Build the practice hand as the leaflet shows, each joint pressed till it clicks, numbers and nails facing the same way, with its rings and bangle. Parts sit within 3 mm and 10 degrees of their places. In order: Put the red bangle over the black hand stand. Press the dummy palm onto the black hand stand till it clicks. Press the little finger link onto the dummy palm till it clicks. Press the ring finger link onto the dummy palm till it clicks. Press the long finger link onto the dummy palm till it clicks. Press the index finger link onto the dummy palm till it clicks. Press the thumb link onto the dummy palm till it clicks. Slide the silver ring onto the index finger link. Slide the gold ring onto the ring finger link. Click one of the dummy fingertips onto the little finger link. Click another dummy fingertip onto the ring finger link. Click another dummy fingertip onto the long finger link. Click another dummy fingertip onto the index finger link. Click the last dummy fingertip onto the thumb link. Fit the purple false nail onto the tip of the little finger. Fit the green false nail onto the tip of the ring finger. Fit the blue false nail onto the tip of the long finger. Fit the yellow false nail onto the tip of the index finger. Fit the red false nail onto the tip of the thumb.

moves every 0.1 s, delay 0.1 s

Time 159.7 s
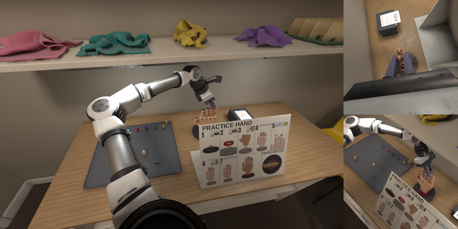C542 R556604382560580507512500401017e449566323

R500507500
R500508500
R500509500
R500511500
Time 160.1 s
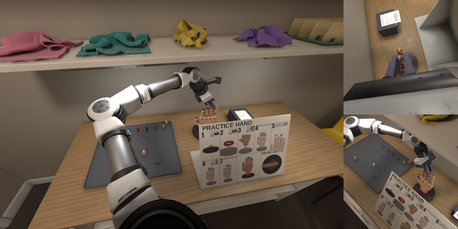C542 R556605382560579508512500401017e449567323

R500512500
R500512500
R500511500
hold
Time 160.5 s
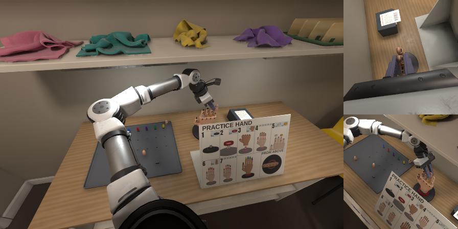C542 R556606382561579508512500401017e448568323

hold
R500506500
R500503500499500502513
R501502500
hold
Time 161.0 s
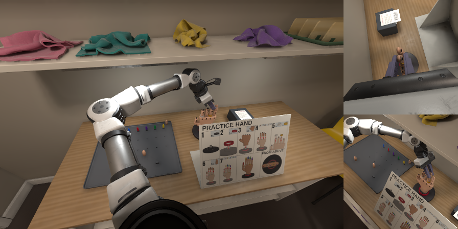C542 R556606382560580507513500401017e448567323

hold
R497499500
R486496498
R474493496500498500500
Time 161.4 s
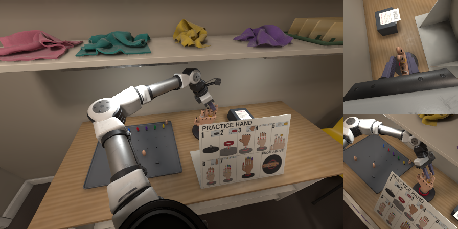C542 R555606382560580507512500401030e449567323

R463494493500489500500
R456496491500478500500
R451501487500469500500
R448506483500465500500
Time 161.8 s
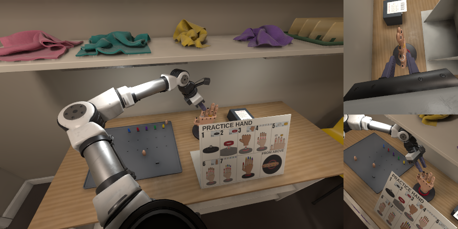C542 R536604378555580524540500408030e432559308

R448513479500464500500e471466448
R449517476499464500500e473487454
R450518476499464500500e475499459
R449518476499464500500e481497462
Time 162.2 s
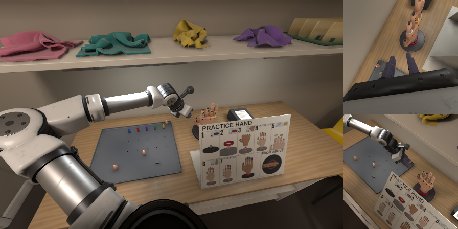C542 R514611369535580549581500441030e420552288

R449518475500464500500e484504467
R448518475500463500500e482516471
R447518475499463500500
R447518474499463500500
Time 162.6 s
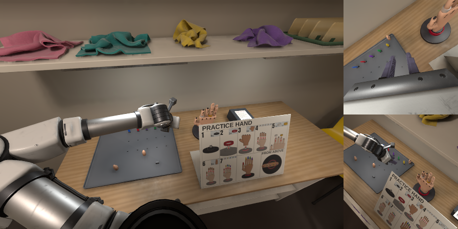C542 R494617359510580560599500484030e414554277

R447518472499463501500
R447518471499463501500
R446519472499463501500
R447519473499463500500e496504487
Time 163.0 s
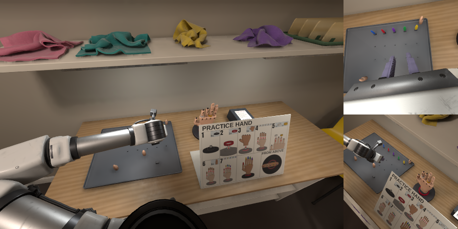C542 R472624348479580556593500536030e411557267

R447519471499463500500
R448518467499463501500
R449518466499463501500e497507487
R451519468499464501500e497500487
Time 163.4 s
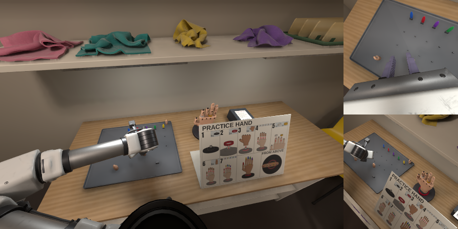C542 R447633333451580535557499582030e408561259

R456519472499471500500
R464519477499480500500
R472517482499489501500
R479514488
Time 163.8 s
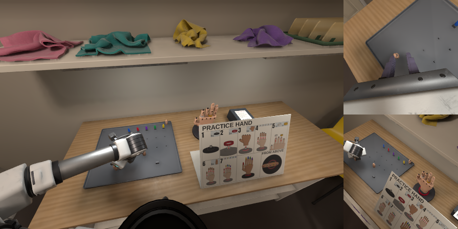C542 R432641323442580518529500596030e407563251

R489509494
hold
R500500500
hold
hold
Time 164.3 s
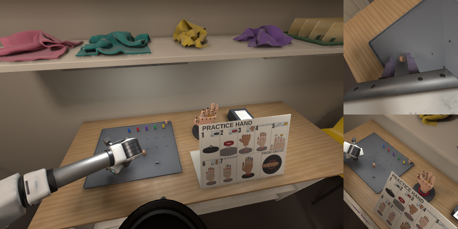C542 R429643321442580517529500596030e407563248

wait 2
R498507500500499499500
R496514500500497499500
R497518500
R499517501
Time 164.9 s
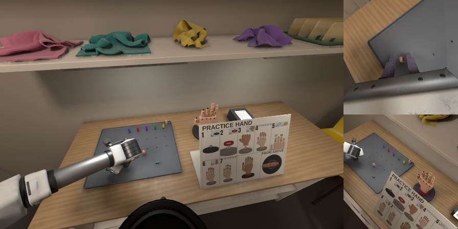C542 R428646321442580516527500596030e407565248

R500516500
R500514500
R500509500
hold
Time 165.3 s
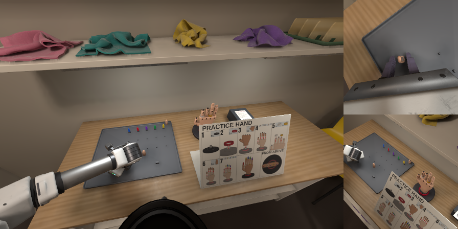C542 R428653321442580516526500597030e406570250

hold
R500499500500500500470
hold
R500500500
hold
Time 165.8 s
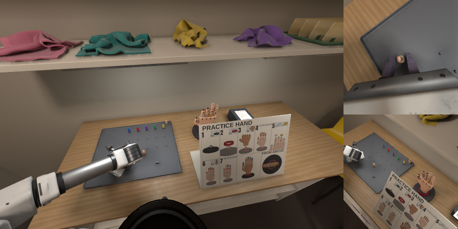C542 R428653322442580516526500597030e406570250

hold
hold
hold
hold
R500494500
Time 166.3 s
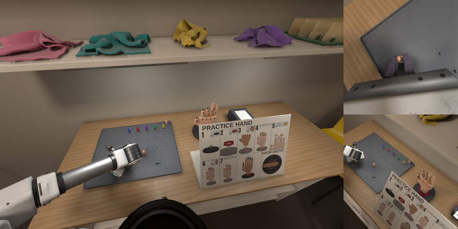C542 R428653322442580516526500597017e406571251

R500489500
hold
R501496500500501500500
R507488505500506500500
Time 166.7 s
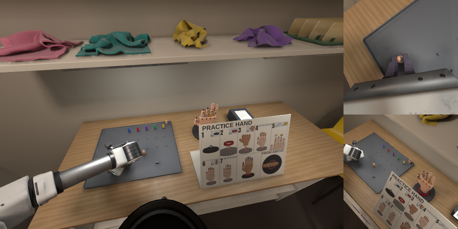C542 R428650322442580516527500596017e406569250

R515477512500514500500e503479500
R527472521500524500500e505474504
R538473528500533500500e505476504
R544476533500537500500e505480507
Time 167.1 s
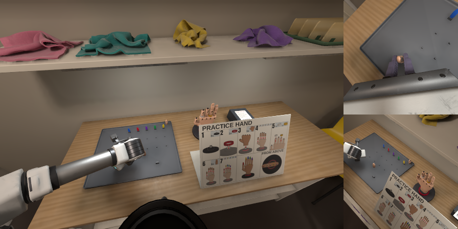C542 R438640330450580533556501583017e408559251

R547478535500538499500e505482508
R548478534500538499500e505483507
R549478532501538499500e502496505
R549478532501538499500e499507506
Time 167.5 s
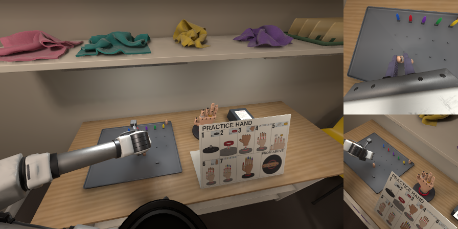C542 R456631342471580552588501548017e410553254

R549478532501538499500
R550478531501539500500
R550477530501539500500
R550477530500538499500e502508527
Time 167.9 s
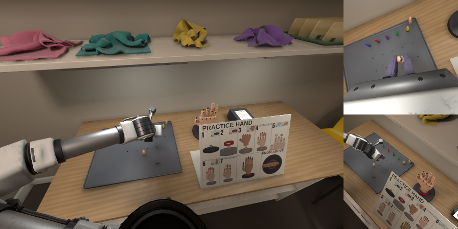C542 R479621356507580559599501487017e411551262

R550478528500538499500e502516533
R550479526500538499500e505515538
R551478523501538499500e510515543
R552478520501538500500e513519547
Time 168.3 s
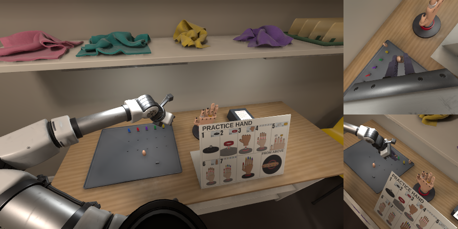C542 R498613366534581548582500442017e413556273

R551480518500538500500e519523553
R552480516500538500500e526524557
R552481515501537500500e533520557
R550485514501531500500
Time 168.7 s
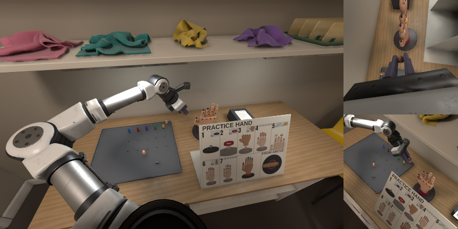C542 R523603374556581519533500406017e425567301

R548489514500524500500
R546495514500513500500
R543500514
R535503511501500500500
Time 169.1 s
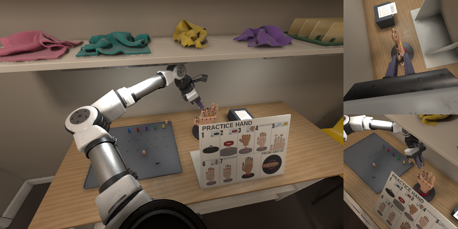C542 R541601378559581505511499401017e437568315

R526503506
R514502503
hold
hold
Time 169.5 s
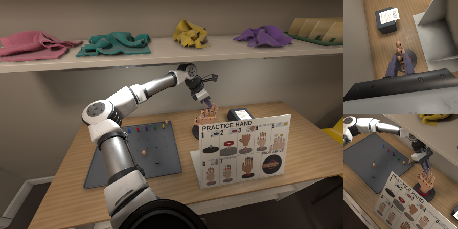C542 R550602381559581506511500401017e446568321

hold
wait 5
R500501500
R501503500
R501505500
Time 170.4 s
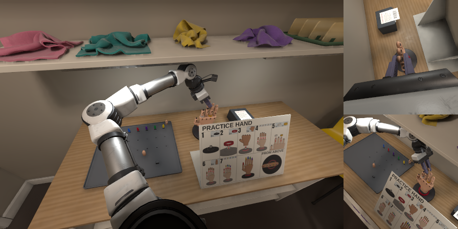C542 R550602381559581506511500401017e446568321

R500506499
R500506499
R501507500
R500508500
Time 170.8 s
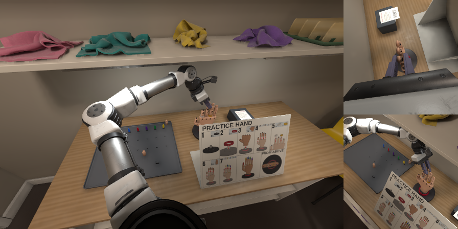C542 R550604381559580507511500401017e445569321

R500509500
R500511500
R501512500
R501511500
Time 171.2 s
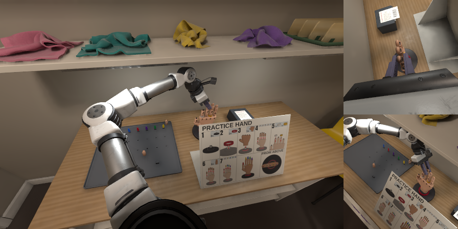C542 R550605381560580507511500401017e445570321

hold
hold
R500506500
R500502500499500501513
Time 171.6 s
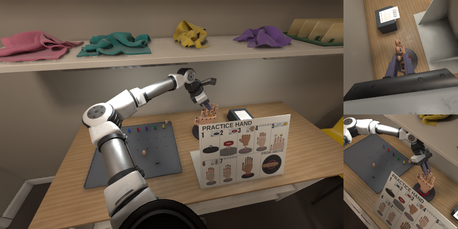C542 R550606381560580507511501401017e445570321

R501501500
hold
hold
hold
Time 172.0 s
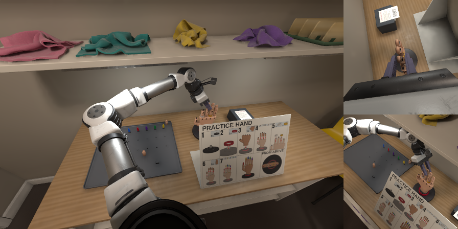C542 R550606381559580507511500401029e445570321

hold
R498499500
R488496499500498500500
R475493498500493500500
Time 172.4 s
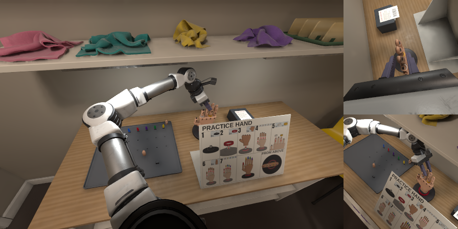C542 R549605381559580507511500401030e445570321

R461495498500483500500
R453501500500474500500
R451512504500469500500
R454522509500467500500
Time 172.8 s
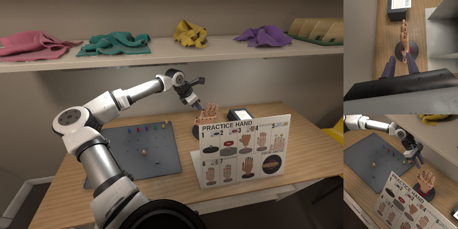C542 R530606381553580527544500410030e430564307

R458531515500467500500
R462537518500467500500
R463540518500467500500
R463540518500467500500
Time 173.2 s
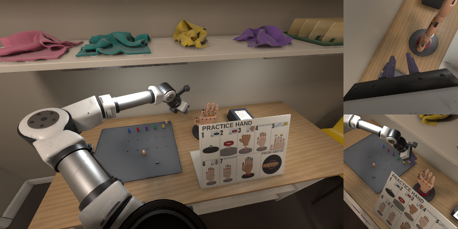C542 R513620388535580549581500442030e426558300

R463539518500467499500
R464538518500469500500
R467533516500476500500
R471527513500484500500
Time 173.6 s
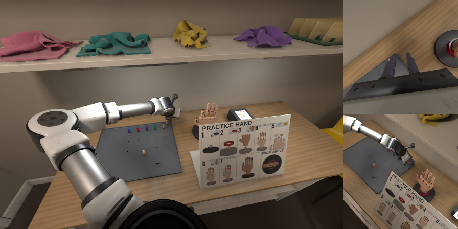C542 R500635395514580558597500477030e427561302

R476521510500492500500
R482516508
R490509505
R497503502
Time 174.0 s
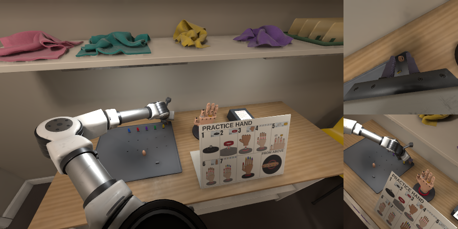C542 R490643399508580560599500487030e426568302

hold
R500500500
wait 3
R500507502500497500500
R500515504500495500500
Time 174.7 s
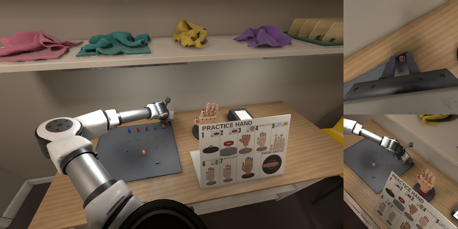C542 R490643399508580560599500487030e426568302

R501519503
R500517501
R500516500
R500514500e502507503
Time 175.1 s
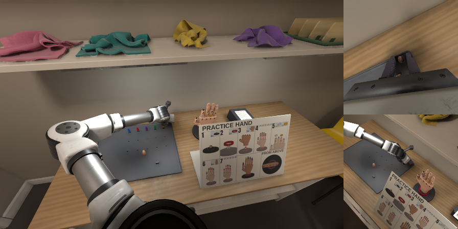C542 R490651400505580560600500491030e427573305

R500510500
hold
hold
R500499500500500500470
hold
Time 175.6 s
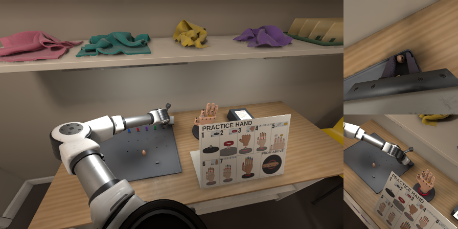C542 R490654400505580560600500491030e427575305

hold
hold
hold
hold
R500495500
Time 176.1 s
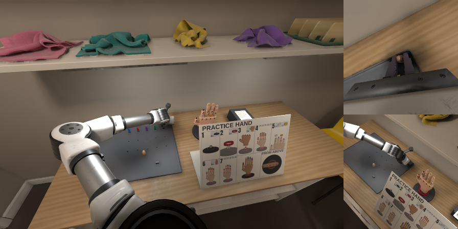C542 R490654400505580560600500491017e427575305

R500490500
R500491500
R501495499
R507489497500505500500
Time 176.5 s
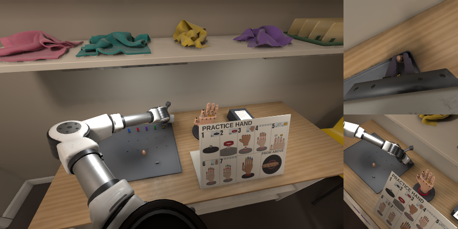C542 R490651400505580560600500491017e427574305

R514479493500512500500
R525470488500522500500
R534466483500530500500
R537462482500534500500
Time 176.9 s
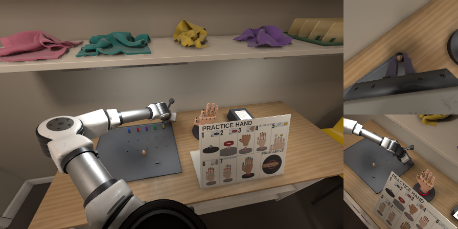C542 R500639396522580556593500463017e426564302

R535459482500535500500
R534458482500536500500
R534458482500536499500
R534458482500536499500
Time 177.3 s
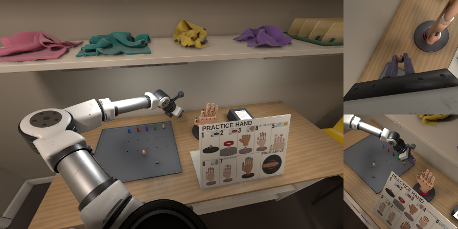C542 R513624389543580541568501426017e426559300

R533458481500536499500
R534461481499535500500
R535466484499531500500
R538478492500519500500
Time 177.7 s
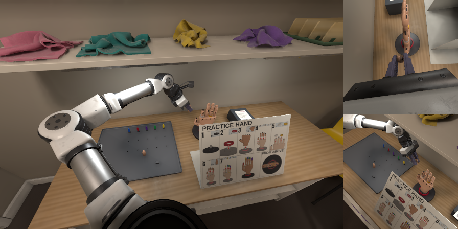C542 R529605380559580511518500402017e431565309

R539491499500507500500
R534499503
R525502503
R513502502
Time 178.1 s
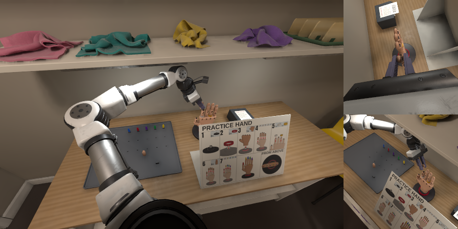C542 R542603380559580507512500401017e439564315

hold
hold
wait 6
R500501500
R500503500
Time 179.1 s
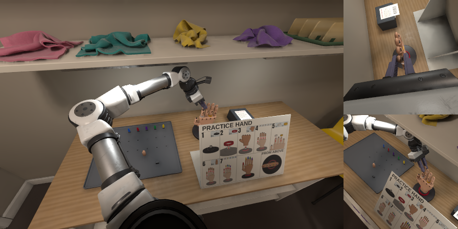C542 R544604380560580507512500401017e441564317

R501504500
R501505500
R500506500
R500506500
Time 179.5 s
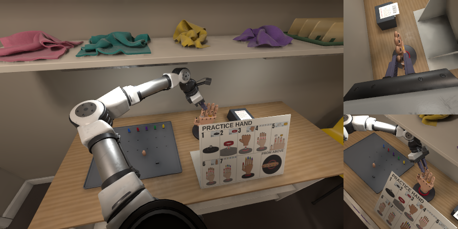C542 R544605380560580508512500401017e441565317

R500508499
R500509499
R500510500
R500511500
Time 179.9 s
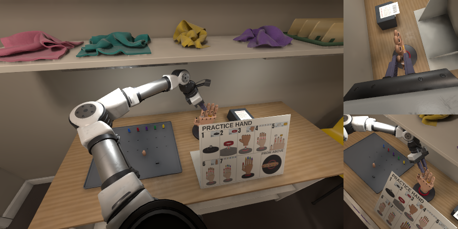C542 R544607381560580508512501401017e440566317

R501511499
hold
hold
R500506500
R500502500499500501513
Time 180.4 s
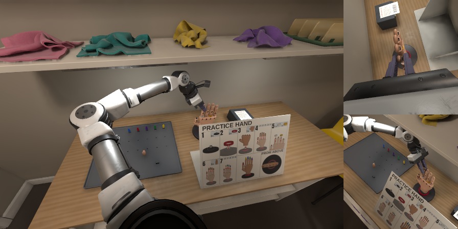C542 R544608381560579509513501401017e440567317

R501501499
hold
hold
R500500500
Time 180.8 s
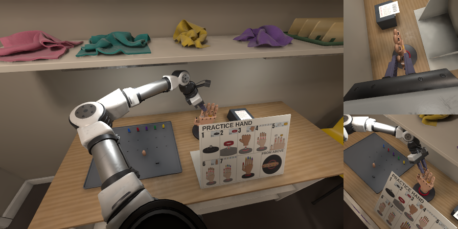C542 R544608380560580508513501401025e440566317

hold
R498499500
R487497499
R476494497499498500500
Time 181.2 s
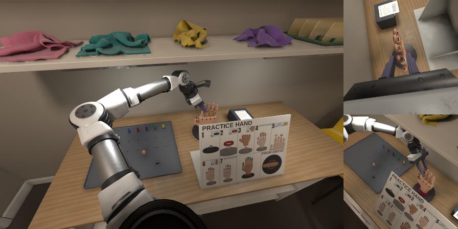C542 R543608380560580508512500401030e440566316

R470494496499487501500
R471497495498475503500
R471499494498468504500
R471500493498465504500e489461470
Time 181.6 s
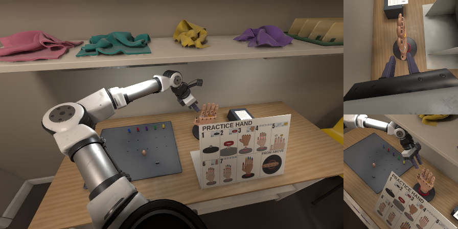C542 R530606378552582524542499409030e431556305

R470503492497464504500e490477476
R471505492496464503500e490494484
R472507491495464502500e489507490
R472510490495464501500e493506493
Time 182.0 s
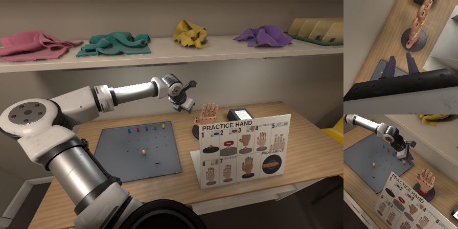C542 R517607375530586541582498443030e426551297

R473512489495464501500e497497494
R473512488495463501500e499500499
R473513487495463500500e500501501
R473513486495464500500e503498502
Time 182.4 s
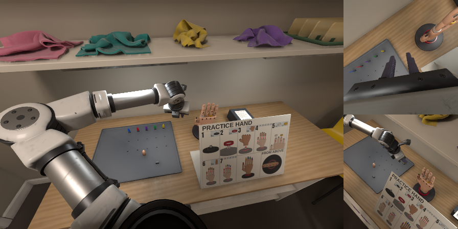C542 R505612370506589545600497493030e425552295

R473513486494464501500e502506506
R474513485494463501500e501508507
R474513485495463500500
R474513484495464500500
